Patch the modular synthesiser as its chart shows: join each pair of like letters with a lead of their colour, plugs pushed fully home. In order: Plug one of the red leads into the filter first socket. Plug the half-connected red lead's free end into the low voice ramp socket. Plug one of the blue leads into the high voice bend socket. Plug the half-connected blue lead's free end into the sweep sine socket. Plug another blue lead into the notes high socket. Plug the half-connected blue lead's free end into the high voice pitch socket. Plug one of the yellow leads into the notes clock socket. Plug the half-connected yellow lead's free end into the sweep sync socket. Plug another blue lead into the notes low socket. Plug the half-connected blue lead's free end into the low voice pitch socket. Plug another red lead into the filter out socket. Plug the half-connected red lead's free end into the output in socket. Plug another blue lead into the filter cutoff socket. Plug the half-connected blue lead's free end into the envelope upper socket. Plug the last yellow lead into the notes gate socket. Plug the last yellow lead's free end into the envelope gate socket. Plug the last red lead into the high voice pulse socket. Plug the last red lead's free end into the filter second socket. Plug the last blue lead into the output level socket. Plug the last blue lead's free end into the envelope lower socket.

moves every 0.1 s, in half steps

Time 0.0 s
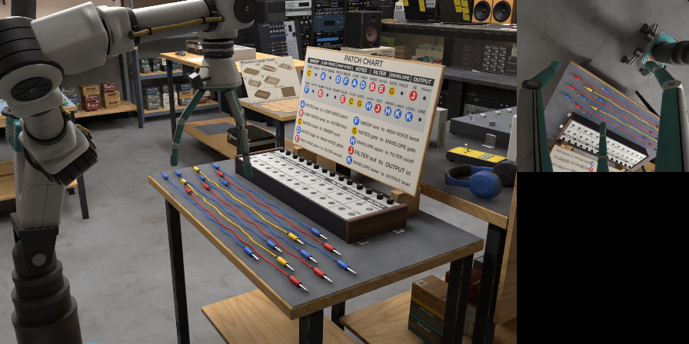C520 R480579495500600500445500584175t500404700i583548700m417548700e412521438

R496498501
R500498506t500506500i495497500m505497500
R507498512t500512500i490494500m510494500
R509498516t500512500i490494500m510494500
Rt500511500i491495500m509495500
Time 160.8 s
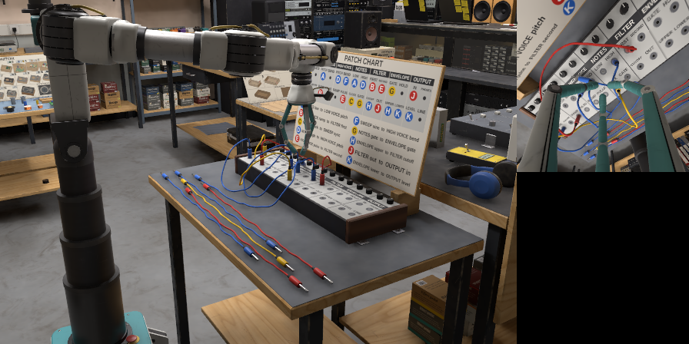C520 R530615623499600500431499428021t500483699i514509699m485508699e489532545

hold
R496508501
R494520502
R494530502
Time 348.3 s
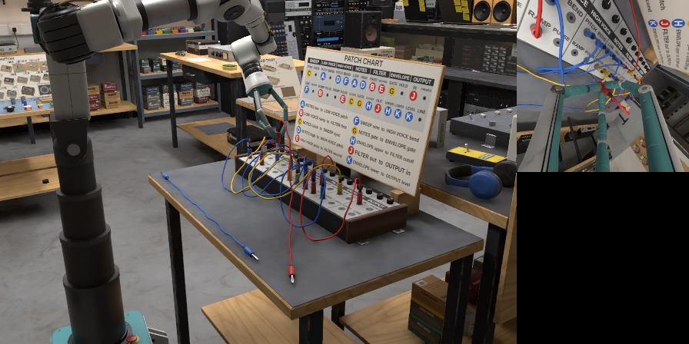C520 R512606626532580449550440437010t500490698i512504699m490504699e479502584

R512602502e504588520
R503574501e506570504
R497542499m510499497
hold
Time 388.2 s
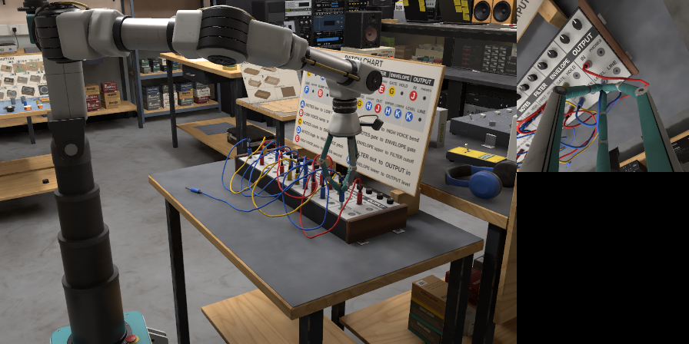C520 R552621560501600501432502427003t500492699i505502697m491506698e483520510

R490520497
R488506498
R488496498i491495498
R489492500t500503499i496498499m505496499
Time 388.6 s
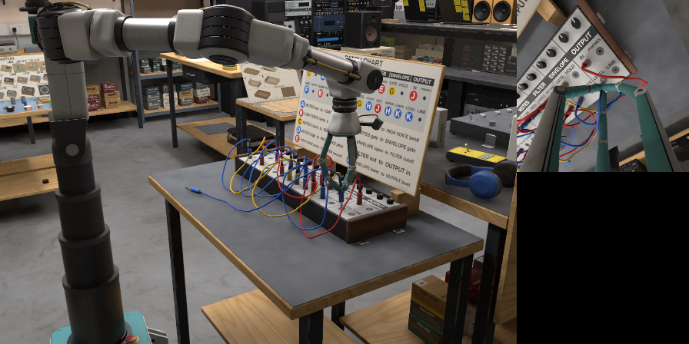C520 R551621559501600500432501427003t500492699i504502699m491506699e483519509

R490490502t500495500i505503500m498501500
R493486503t500490500i511507501m494503500
R493484503t500490501i512508501m493504500
R494482502
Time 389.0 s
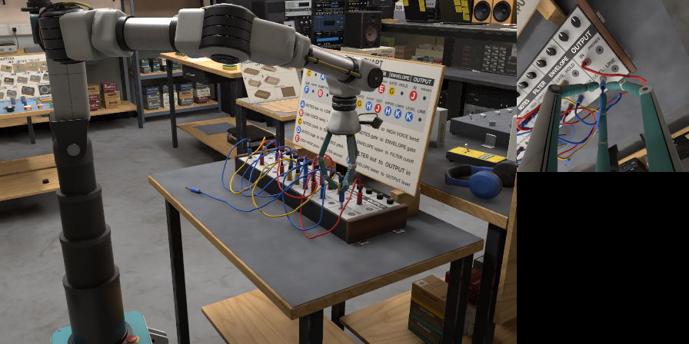C520 R551620560500600500432500427020t500483699i514508699m486508699e483518508

R496484501t500498500i503502500
R496488501
hold
hold
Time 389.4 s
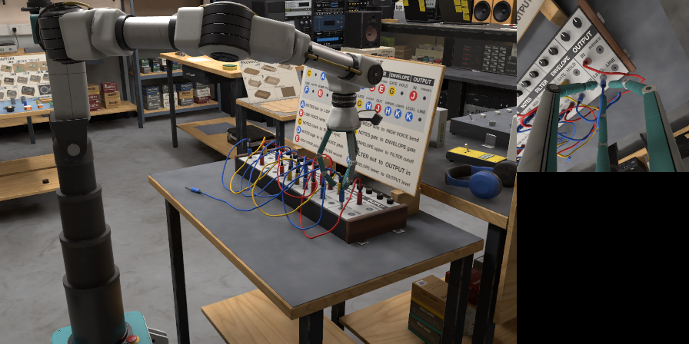C520 R551618560500600500432500427026t500481699i517510699m484510699e482517508

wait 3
R498498501
hold
R498498501
hold
hold
Rt500504500i496497500m504497500
R497498499
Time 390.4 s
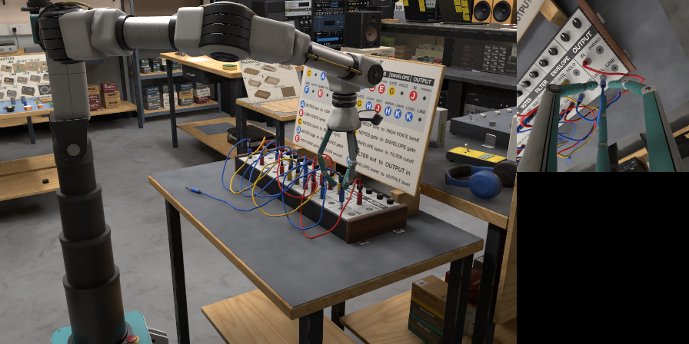C520 R551618560500600500432500427024t500482699i516509699m484509699e482517508

Rt500504500i496497500m504497500
Rt500504500i496498500m504498500
Rt500504500i496498500m504498500
Rt500504500i496498500m504498500
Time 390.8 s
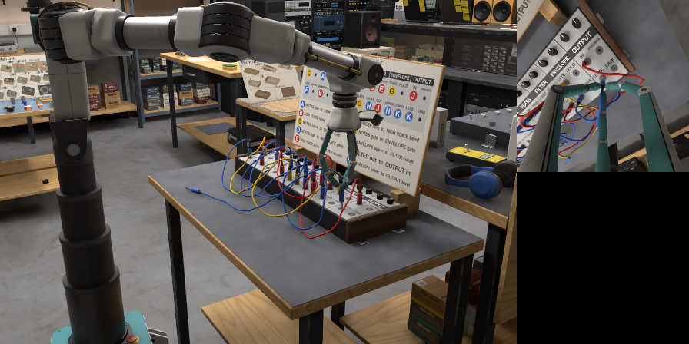C520 R551618559500600500432500427010t500488699i510506699m490506699e482518508

Rt500504500i496498500m504498500
Rt500504500i496498500m504498500
Rt500504500i496498500m504497500
Rt500499500i499500500m505497500
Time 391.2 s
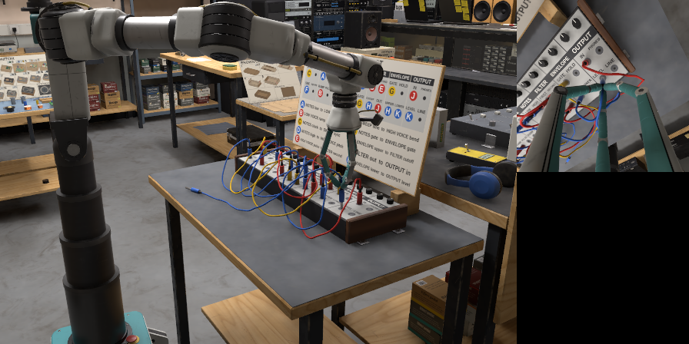C520 R551618559500600500432500427004t500492700i507504700m493504700e482518508

Rt500504499i494497498m506497498
Rt500509497i489493495m511494495
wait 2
Rm510494495
hold
R498498501
Ri490494496m509495496
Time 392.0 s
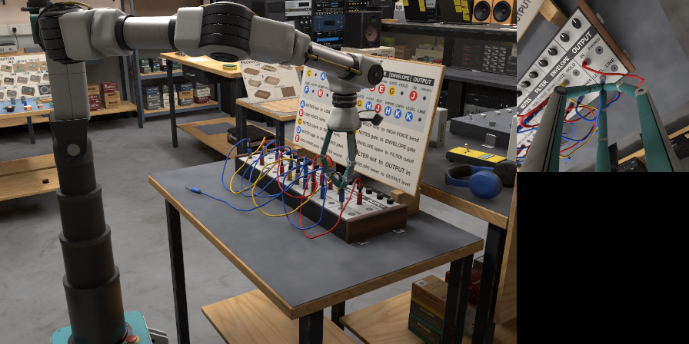C520 R551618559500600500432500427002t500492699i507504700m494503700e482518508

R500504500
R498514501t500509497i489493495m511494495
R498526501i488493495m511493495
R498536501t500510496i487492494m513492494
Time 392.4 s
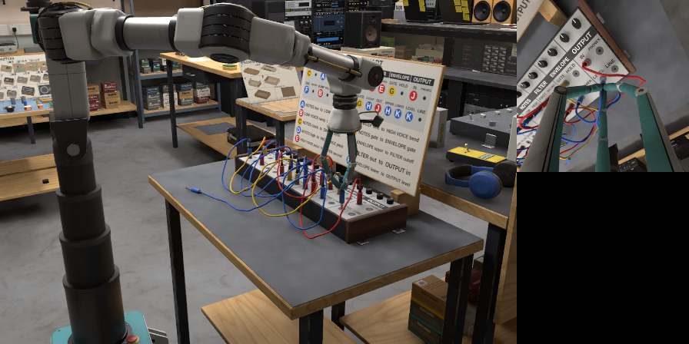C520 R551620559500600500432500427002t500492699i507504700m494504700e483519508

R498540501t500511496i485491494m514491494
R496544500
R495546498t500511496i485491494m514491494
R497534499
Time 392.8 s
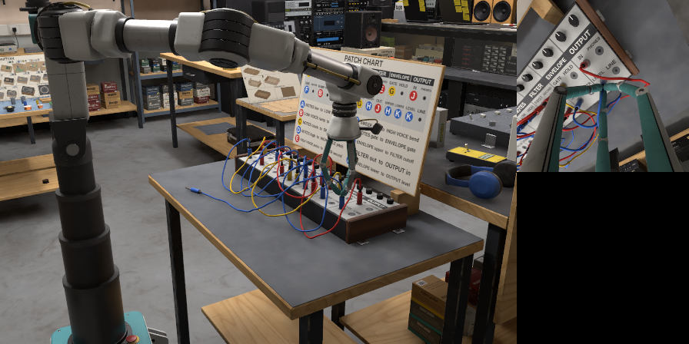C520 R551624560500600500432501427002t500493699i507505699m495504699e483521510

hold
hold
R497518499
R497514499t500504498i491494497m507495496
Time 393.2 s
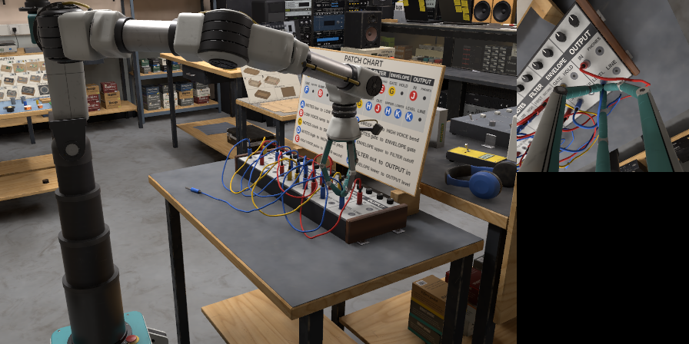C520 R551624560501600501432501427002t500493698i507505698m495504699e483522510

R497508499t500493500i503501500m495502499
R497500499t500486501i511506501m487507501
R493480499t500485502i513507502m486508502e497484493
R488448498t500491501m488507502
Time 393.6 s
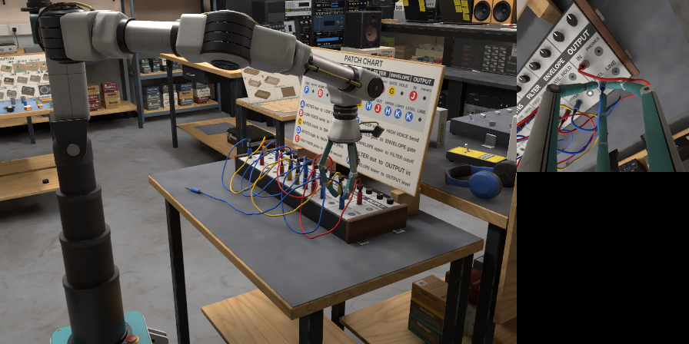C520 R552625559500600500432500427019t500483699i513508699m487508699e483521509

R472420490t500498500i504502500m492504500
R458402482m498500500
R441398472m502499500
R430402466m503498500
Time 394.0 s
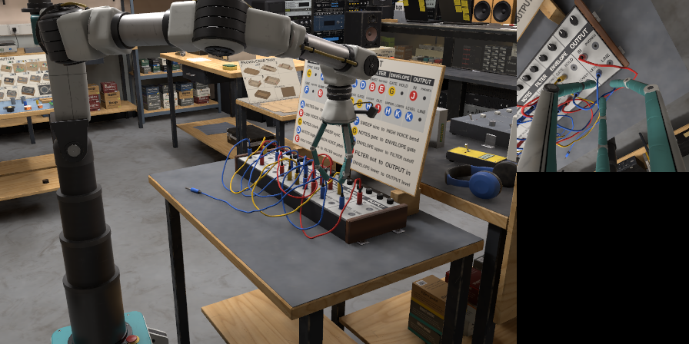C520 R546611557501600500432501427033t500478699i519511699m479512700e479513501

R430420466i499500500
R439438471
R461462483
R478480494
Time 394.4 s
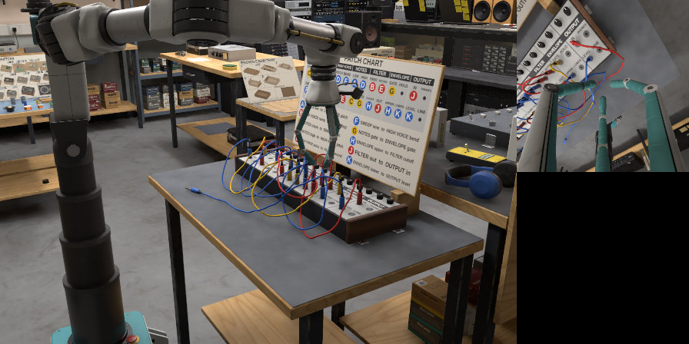C520 R536599551501600500432501427032t500478699i519511699m481511700e473508491

hold
hold
hold
hold
R476496521507488501500t500501500i499499500m502499500
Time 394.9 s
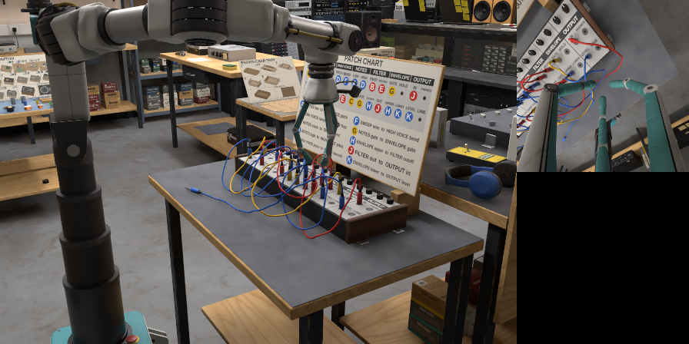C520 R535599551500600500432500427031t500478699i519511699m481511700e472508490

R451494539513476501500t500505499i494496498m507496498
R430494556518466501500t500502500i499499500m502499500e483506474
R419494565522462500500t500502499i498498499m503498499e483508474
R416498570522460502500t500506498i494496498m507496498
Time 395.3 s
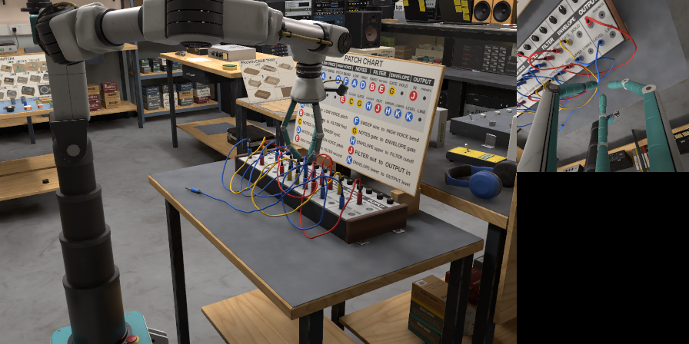C520 R528598558499600507442505418024t500481699i516509699m485509699e470509487

R414502571524458501500t500501500i499500500m502499500
R414506569524458501500t500503500i496498499m505498499
R414508571524458501500t500496502i504503502m495503502
R414510571525458503500i504502502
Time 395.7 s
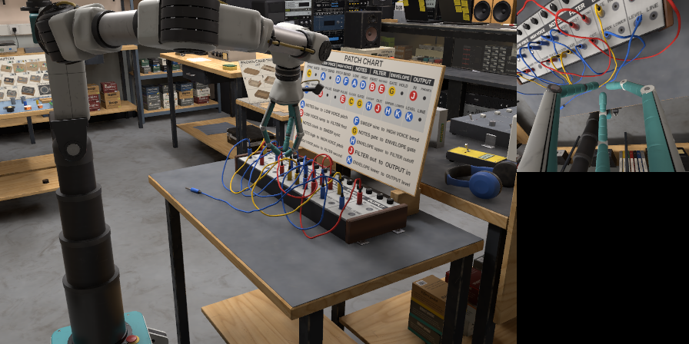C520 R512599572495598521466518408016t500484699i512507698m489507698e468511484

R414514571525458503500
R417516572525458503500e499518498
R414518571524458501500
R417520572524458501500
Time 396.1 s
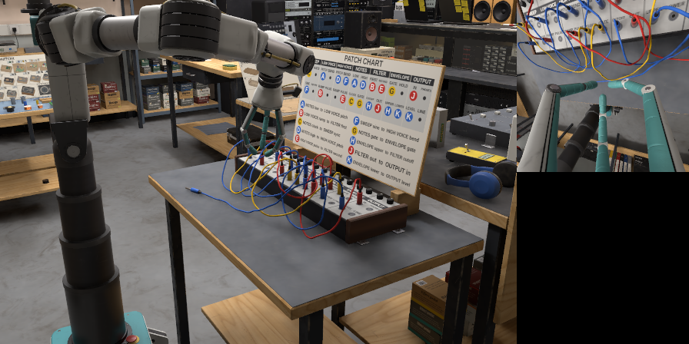C520 R500602583488594531486529405024t500481700i516509700m484509699e468515484

R417522572524458501500
R419528572524458501500
R420530569524458501500
R420534569525458503500
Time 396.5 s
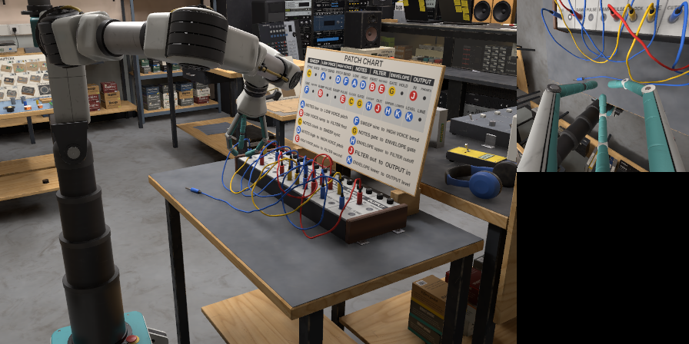C520 R484606597478589540512543411025t500481700i516509700m484509699e471519487

R420536569525458503500
R421540571524458501500
R423544570524458501500e523544540
R424548569524458501500
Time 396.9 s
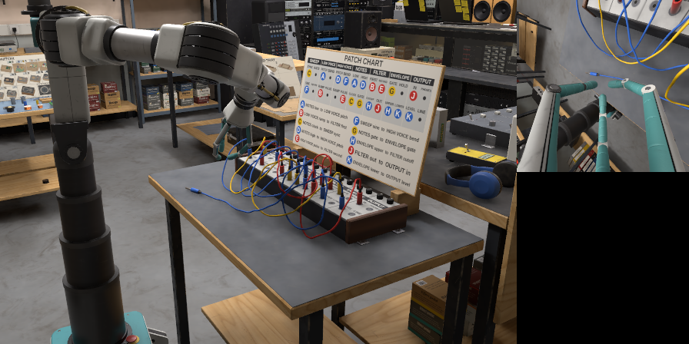C520 R472612607468584544530553421025t500481700i516509700m484509699e475526494

R427552566524458501500
R429560563524460501500
R430566563522460502500
R435578559520466501500
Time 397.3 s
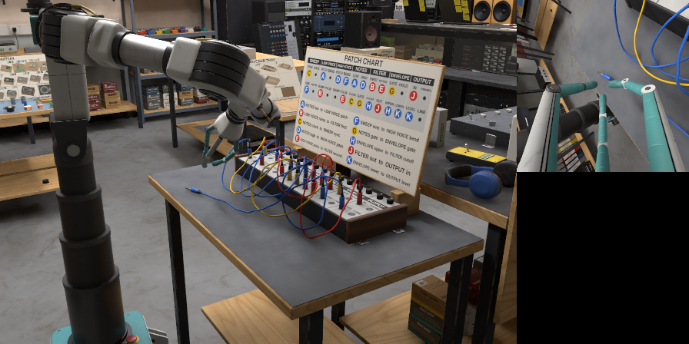C520 R458622620454576546548564441025t500481700i516509700m484509699e479537504

R442586554515474500500
R455584538
R470572523
R483548511
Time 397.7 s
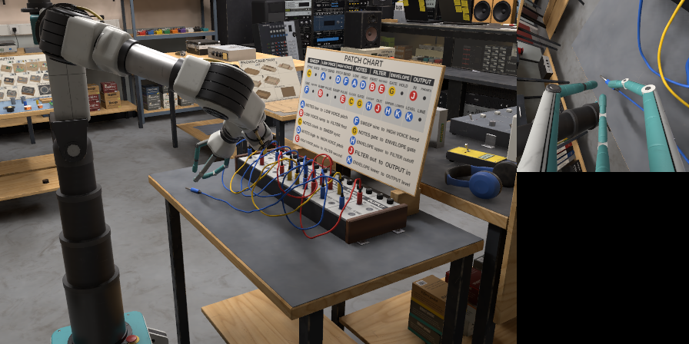C520 R450636627449573545554568451025t500481700i516509700m484509699e480548512

hold
hold
hold
hold
hold
